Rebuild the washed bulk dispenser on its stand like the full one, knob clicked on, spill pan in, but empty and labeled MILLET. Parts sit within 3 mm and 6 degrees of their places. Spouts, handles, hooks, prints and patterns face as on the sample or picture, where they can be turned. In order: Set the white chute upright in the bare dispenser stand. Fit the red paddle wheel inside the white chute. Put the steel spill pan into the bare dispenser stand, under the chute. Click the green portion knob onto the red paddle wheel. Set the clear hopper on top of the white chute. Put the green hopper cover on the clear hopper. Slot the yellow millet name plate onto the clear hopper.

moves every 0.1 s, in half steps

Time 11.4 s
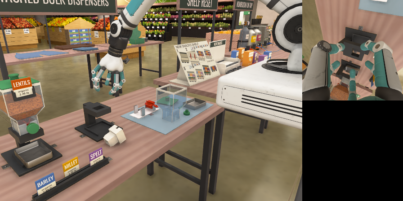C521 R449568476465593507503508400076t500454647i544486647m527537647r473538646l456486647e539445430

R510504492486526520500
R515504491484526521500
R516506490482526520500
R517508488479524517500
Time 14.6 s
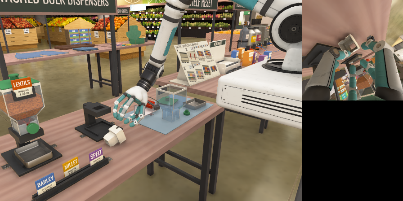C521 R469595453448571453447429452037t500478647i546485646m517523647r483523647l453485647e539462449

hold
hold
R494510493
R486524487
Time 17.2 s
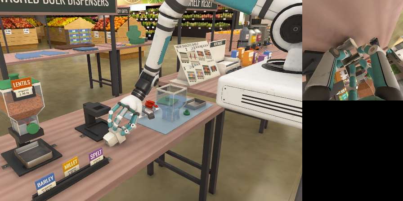C521 R463604448447571453447430453035t500478647i533489648m516521647r484522647l467489648e533469447

hold
R503498499
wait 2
R502470501
R502444501502498501500
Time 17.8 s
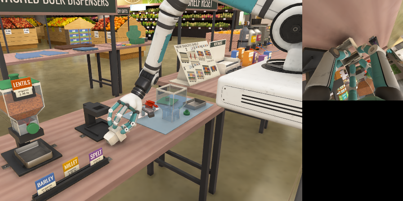C521 R463600448447571453447430453035t500478647i533488648m516521647r484522647l467488648e533467447

R498432504512492503500
R496436505520484505500
R492444507526480505500
R491456509529478504500
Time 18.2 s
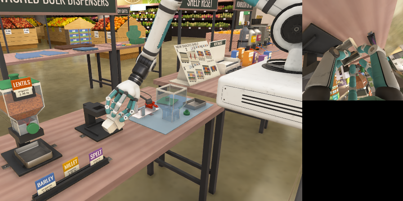C521 R462589449449575458454435439035t500478647i533488648m516521647r484522647l467488648e537455442

R492464507530476502500
R492466507530476502500
R492466507529476504500
R491466509527476503500
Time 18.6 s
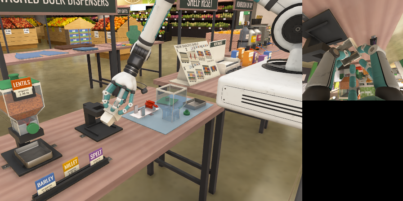C521 R459581451455583468470452417035t500478647i533488648m516521647r484522647l467488648e539449436

R493466510528476502500
R491466509529474500500
R492468507529474500500
R492470507527474499500
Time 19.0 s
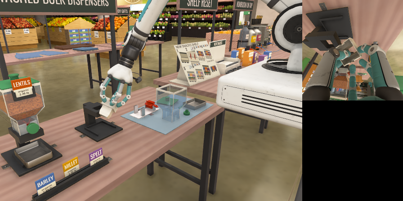C521 R457574454460589478488471405035t500478647i533488648m516521647r484522647l467488648e541444431

R492470507527474499500
R491472509526474501500
R491474511526474501500
R491476509527474499500
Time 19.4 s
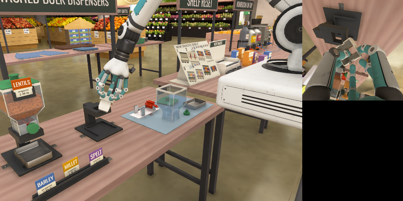C521 R455569456464592489507490401035t500478647i533488648m516521647r484522647l467488648e542441427

R491476509527474499500
R491480509527474499500
R491484509528474497500
R491484511528474497500
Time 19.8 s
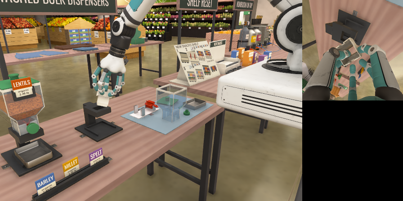C521 R452566458467594501527510404035t500478647i533488648m516521647r484522647l467488648e542439424

R489486510525474498500
R489490510525474498500
R491492511527474499500
R491494511528474497500
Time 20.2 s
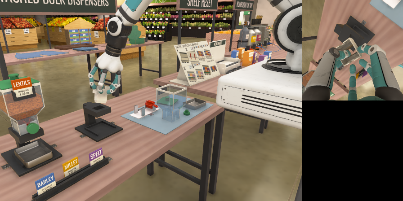C521 R450564461467594512545527415035t500478647i533488648m516521647r484522647l467488648e542439421

R489496510528476497500
R488498512528476497500
R491502511526476496500
R493506510522480495500
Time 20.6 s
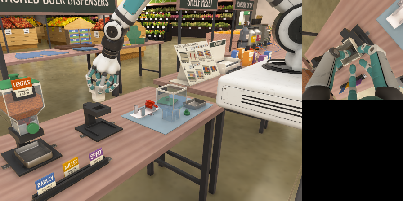C521 R447564464467591524560541431035t500478647i533488648m516521647r484522647l467488648e540440420

R494512508520484496500
R495518506516486499500
R498522504509492500500
R502524501503496499500
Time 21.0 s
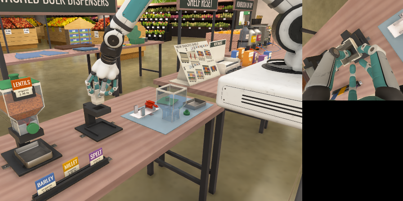C521 R445569465466589530566545440035t500478647i533488648m516521647r484522647l467488648e537443419

R503514499
hold
R504498500
hold
hold
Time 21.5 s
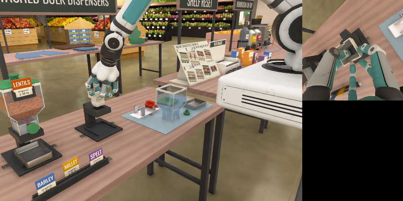C521 R445570465466589530567545441035t500478647i533488648m516521647r484522647l467488648e536444420

hold
R502510501
R503524499
R503532499
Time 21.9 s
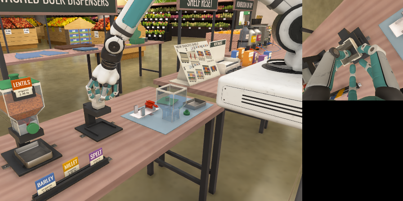C521 R445573465466589530567545441035t500478647i533488648m516521647r484522647l467488648e534445420

R502530501
R502530501
R503528499
R503526499
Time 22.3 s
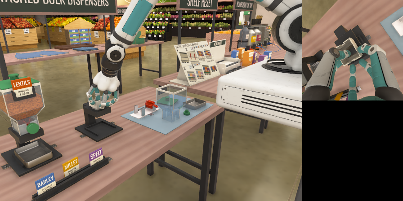C521 R445580465466589530567545441035t500478647i533488648m516521647r484522647l467488648e531449421

R503518499
R504508500
hold
hold
R502500501
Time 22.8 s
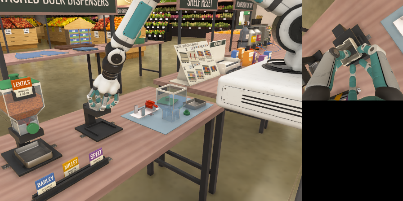C521 R445583465466589530567545441035t500478647i533488648m516521647r484522647l467488648e530451422

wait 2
Ri509497500l491497500
Ri508497500l492497500
Ri508498500l492498500
Ri508498500l492498500
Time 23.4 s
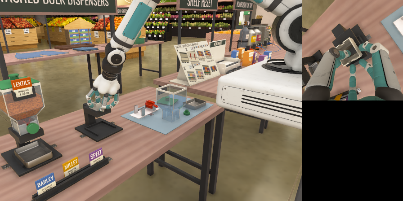C521 R445583465466589530567545441035t500478647i540485648m516521647r484522647l460485648e530451422

Ri507499499l493499499
hold
Ri502500499l498500499
hold
